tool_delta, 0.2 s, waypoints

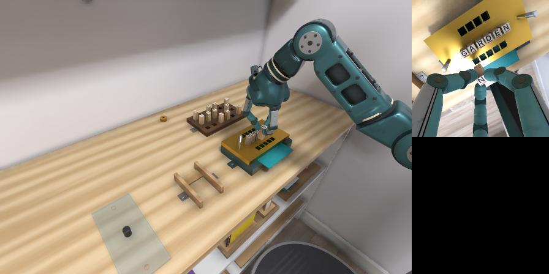R 165 332 464, 12 99 10, 94 -8 -34, 13, tips 0 -14 152, 13 7 152, -14 8 152. Base. Camera 1261, 2 63 78, 100 -2 0

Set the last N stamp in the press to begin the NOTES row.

R501499506499492505487t500505497i494497497m508495496 B500500500
